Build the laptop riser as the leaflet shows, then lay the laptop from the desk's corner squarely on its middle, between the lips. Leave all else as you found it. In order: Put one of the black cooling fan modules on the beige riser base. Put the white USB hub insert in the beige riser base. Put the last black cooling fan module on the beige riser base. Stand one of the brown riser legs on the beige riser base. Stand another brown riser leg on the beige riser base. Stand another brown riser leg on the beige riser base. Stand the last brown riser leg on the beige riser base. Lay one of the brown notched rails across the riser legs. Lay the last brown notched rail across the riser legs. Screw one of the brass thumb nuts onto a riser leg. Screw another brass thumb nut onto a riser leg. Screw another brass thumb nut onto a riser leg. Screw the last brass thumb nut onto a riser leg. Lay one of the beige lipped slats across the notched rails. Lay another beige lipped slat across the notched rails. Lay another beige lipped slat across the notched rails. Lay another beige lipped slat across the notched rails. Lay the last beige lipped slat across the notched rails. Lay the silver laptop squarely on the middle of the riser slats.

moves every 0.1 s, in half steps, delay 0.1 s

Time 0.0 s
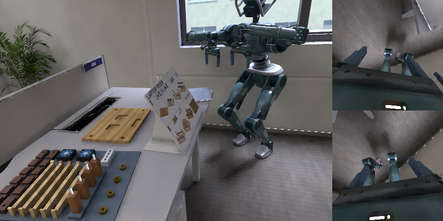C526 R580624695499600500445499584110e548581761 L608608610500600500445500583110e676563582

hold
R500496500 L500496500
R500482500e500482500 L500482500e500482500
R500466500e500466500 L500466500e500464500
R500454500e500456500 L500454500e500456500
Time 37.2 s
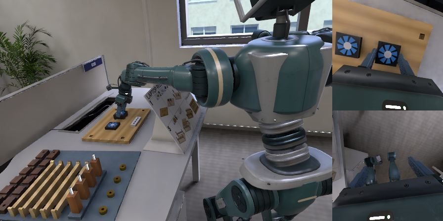C526 R600603512501600501598499522110e674559519 L426644547467594508524500597059e468568476

L500522500
L500514500
L500504500
L499504498499500498500
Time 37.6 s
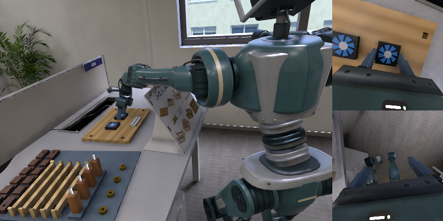C526 R600603512501600501598499522110e674559519 L426646547466594509525500597059e469569477

hold
hold
L499504498500500500512
hold
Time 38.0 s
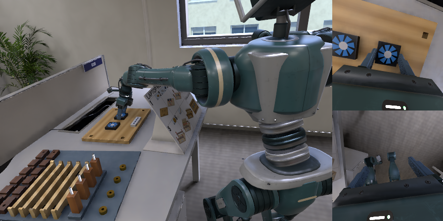C526 R600603512501600501598499522110e674559519 L426646547467594509525500597059e469570477

hold
hold
L500496500
L501478497
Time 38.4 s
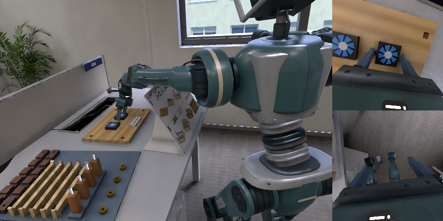C526 R600603512501600501598499522110e674559519 L426647547467594509525500597071e469570476

L500458491499500498469
L498444464
L498444430500500496500
L495458397498498492500e439456390
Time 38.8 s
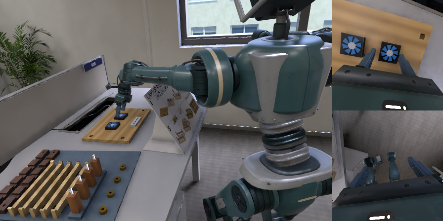C526 R600603513501600500598499522110e674559519 L426638542468594508525500597056e460561465

L495472377497498490500e445468377
L496480369497498490500e456486367
L496482369497498490500e469500366
L496480369497498490500e483506370
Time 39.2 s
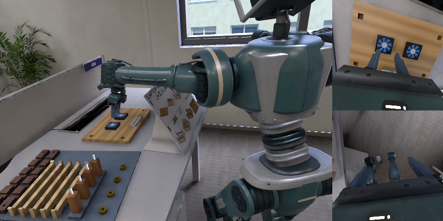C526 R600603512501600500598499522110e674559519 L425631515474596507523500597040e449557437

L498480368496498489500
L498480368496498489500
L496480369497498490500
L496480369497498490500
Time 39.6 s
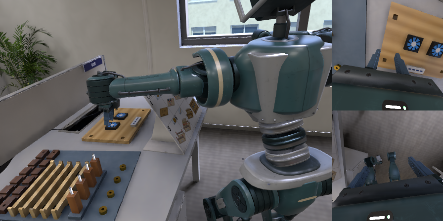C526 R600603512501600500598499522110e674559519 L424626487481598505522500598040e450562409

L498478368497498490500e539540389
L498478368497498490500e547540399
L498478368496498489500e553536406
L498478368496498489500e556528416
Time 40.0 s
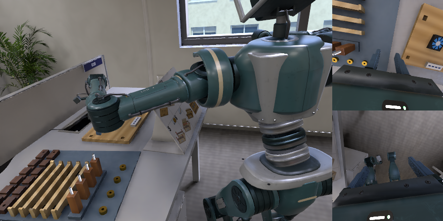C526 R600603512501600500598499522110e674559519 L424622463487599503521499598040e457569391

L499480370497498490500e556520428
L498482368497498490500e559516433
L497488371497498490500e557498438
L498500385497498490500e550480447
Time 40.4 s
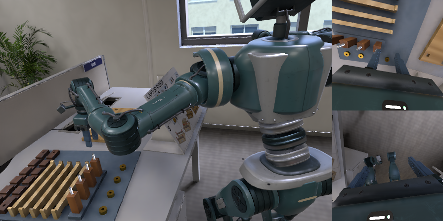C526 R600603512501600500598499522110e674559519 L423617431495600501519499598040e473574370

L498512402498500492500
L499526441
L498534476499500498500
L499522494
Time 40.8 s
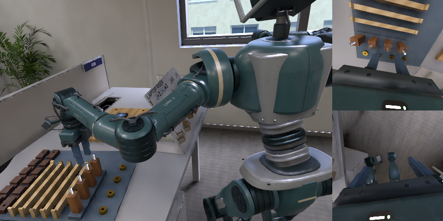C526 R600603512501600501598499522110e674559519 L423620414500600501519499598040e479572365

hold
hold
L500500500
hold
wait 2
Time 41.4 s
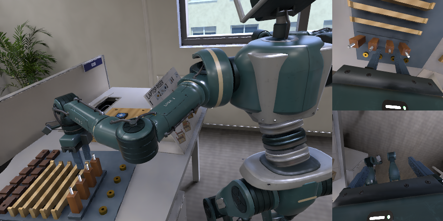C526 R600603512501600501598499522110e674559519 L422623413500600500519500598040e479572364

L501522506500494500500
L501546511500492500500
L500558509500494500500e498518505
L500560504500496500500e500518504
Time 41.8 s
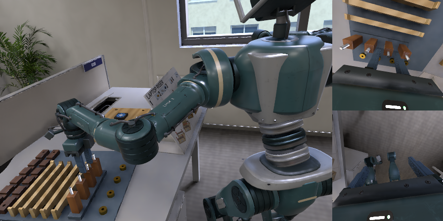C526 R600603512501600501598499522110e674559519 L423631414500600500515500599040e479574365

L499554503e500516504
L500544500500500500475
L500524500
hold
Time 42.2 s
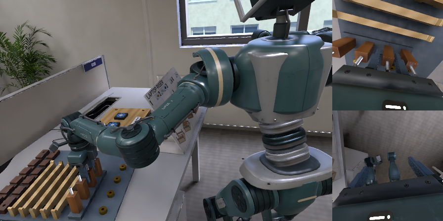C526 R600603512501600500598499522110e674559519 L423640415500600500514500599034e479577366

L500500500
hold
hold
L500496500
L500480500
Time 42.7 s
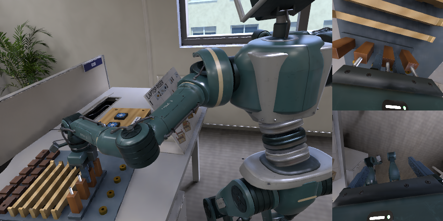C526 R600603512501600501598499522110e674559519 L423640415500600500514500599025e479577366

L500460500
L500436500
L500416500e500482496
L503408501e496486500
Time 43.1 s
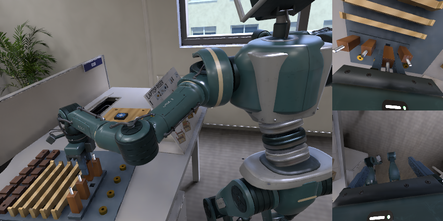C526 R600603512501600501598499522110e674559519 L423627415500600500514500599025e479573365

L501406502e493468499
L502408515e486448503
L506420536500502500500e477442513
L512458571500504500500e466458526
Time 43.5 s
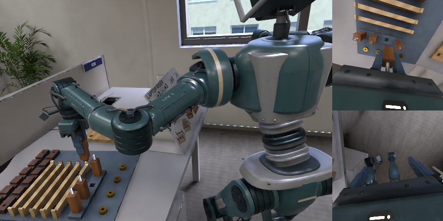C526 R600603512501600501598499522110e674559519 L423607418500600500515500599025e476564366

L518498602500504500500e454482541
L519524616500504500500e449496552
L519538613500504500500e449500560
L518544611502504499500e448502568
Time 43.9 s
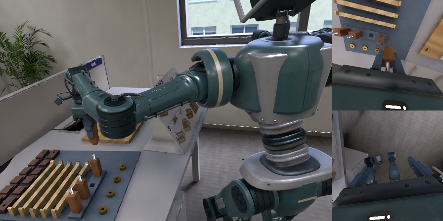C526 R600603512501600501598499522110e674559519 L428611442500600499518501598025e465562378

L517546609502504499500e452500570
L519550608500504500500
L519550608501506502500
L516550608
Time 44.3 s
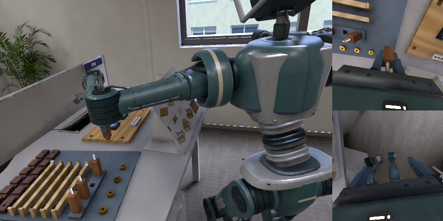C526 R600603512501600501598499522110e674559519 L432620463501600499521501598025e457561390

L517550605502504499500
L517546596502504499500
L514538579501504502500
L510526559
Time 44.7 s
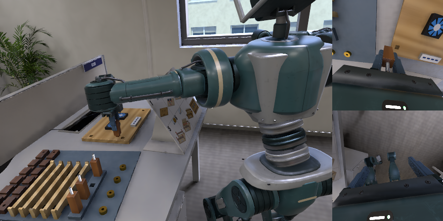C526 R600603513501600501598499522110e674559519 L436632486501600499524500597025e449562415

L506516540
L504508519
L500502504
hold
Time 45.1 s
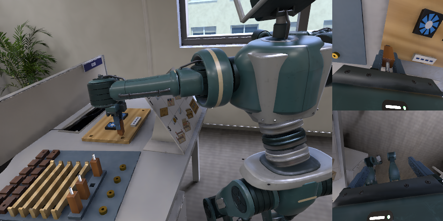C526 R600603512501600501598499522110e674559519 L437634492500600500524500597025e449562420

hold
L500500500500502500500
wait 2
L503510501
L505518502
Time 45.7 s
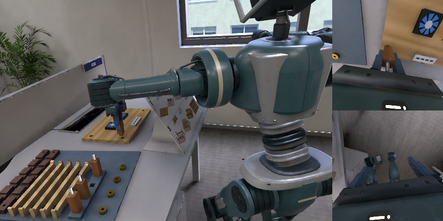C526 R600603512501600501598499522110e674559519 L437634492500600500525500597025e449562420

L504518500
L502516499
L500518500
L500520500
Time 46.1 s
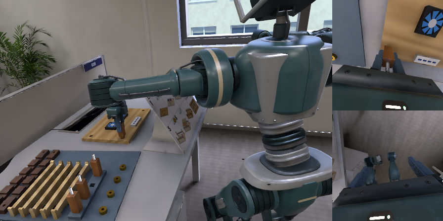C526 R600603512501600501598499522110e674559519 L438638492500600500525500597025e449563421

L500514500
hold
hold
L500502500500500500512
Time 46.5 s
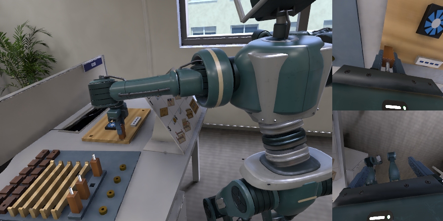C526 R600603512501600501598499522110e674559519 L438641492500600500525500597025e449563421

hold
hold
hold
L500488500
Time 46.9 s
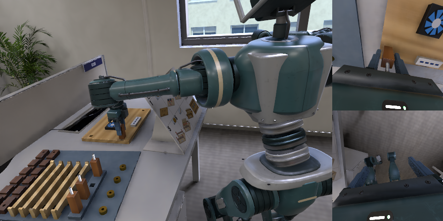C526 R600603512501600501598499522110e674559519 L438641492500600500525500597037e449563421

L500468500
L500442500
L500418500
L496412481500508500503
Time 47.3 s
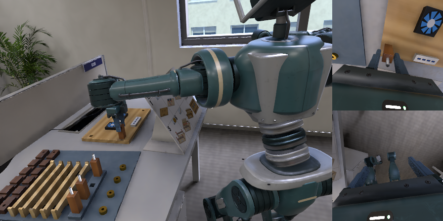C526 R600603512501600501598499522110e674559519 L437634492500600500525500597037e449562420

L491422450501522502500
L484448417502538503500
Re501500502 L478478391503550505500e529506392
L476496378504556507500e544512382
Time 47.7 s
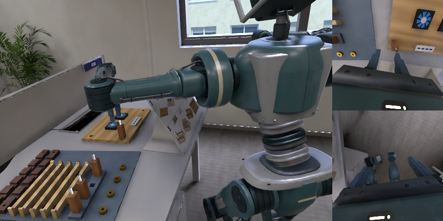C526 R600603512501600500598499522110e674559519 L435617479498600502545499589040e452561401

L478502375506558506500e554510383
L478504375506558506500e564508389
L478504375503558505500e570510399
L477502376503558505500e571510414
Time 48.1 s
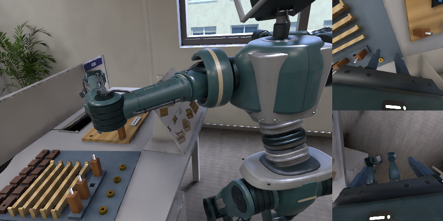C526 R600603512501600500598499522110e674559519 L430617455495600507575499566040e462563382

L477504376505558504500e575512424
L479508376506558503500e572514437
L480514378507560501500e564512451
L481518384507556501500e551510465
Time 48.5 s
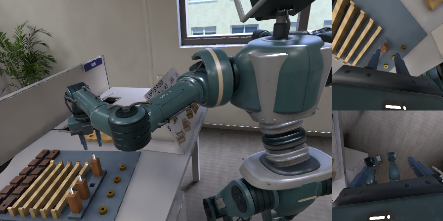C526 R600603512501600500598499522110e674559519 L425619424497599514597500523040e481566362

L484518397507550501500e537512477
L488514417505540502500e524512486
L492508440503530501500
L495504466501518502500
